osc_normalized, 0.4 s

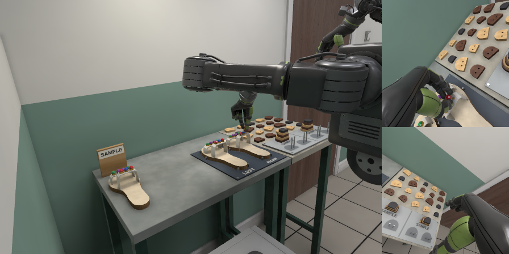R 395 -273 350, 0 0 -100, 100 0 0, 96, tips 15 -12 123, 21 106 124, 4 106 125, -13 107 122, -28 104 102. L 513 68 101, -3 -2 -100, -96 27 2, 6, tips 15 -35 124, 24 -57 125, 6 -56 125, -10 -41 60, -21 -41 55. Camera -267 688 424, 86 -40 -30, -44 -90 -7

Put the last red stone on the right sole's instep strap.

[-0.001, 0.003, 0.001, 0.000, 0.000, 0.000, -1.00, 0.000, 0.000, 0.000, 0.000, 0.000, 0.000, 0.000, 0.000, 0.000, 0.000, 0.000, 0.000, 0.000, 0.000, 0.000, -0.002, -0.004, -0.037, 0.005, 0.006, 0.002, 1.00, 0.000, 0.000, 0.000, 0.000, 0.000, 0.000, 0.000, 0.000, 0.000, 0.000, 0.000, 0.000, 0.000, 0.000, 0.000]
